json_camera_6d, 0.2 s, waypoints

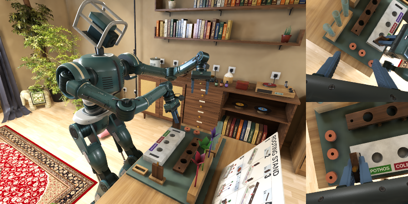R 142 108 1011, 33 93 17, -51 33 -79, 11. L 274 -60 1024, -10 99 -4, -98 -9 17, 70. Base. Camera 616, 2 -92 -40
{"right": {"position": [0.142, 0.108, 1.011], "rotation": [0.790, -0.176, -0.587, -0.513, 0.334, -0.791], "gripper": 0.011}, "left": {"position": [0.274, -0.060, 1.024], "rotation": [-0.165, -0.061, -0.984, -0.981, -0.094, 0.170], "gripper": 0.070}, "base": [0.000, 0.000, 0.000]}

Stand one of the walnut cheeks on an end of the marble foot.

{"right": {"position": [0.142, 0.132, 1.020], "rotation": [0.794, -0.170, -0.583, -0.510, 0.336, -0.792], "gripper": 0.000}, "left": {"position": [0.274, -0.060, 1.024], "rotation": [-0.165, -0.061, -0.984, -0.981, -0.094, 0.170], "gripper": 0.070}, "base": [0.000, 0.000, 0.000]}
